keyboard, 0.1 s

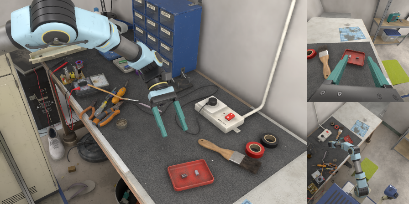R 59 615 636, 32 56 -77, -92 -1 -39, 60. Camera 1508, -1 62 79, 100 1 0

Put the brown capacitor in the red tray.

esc
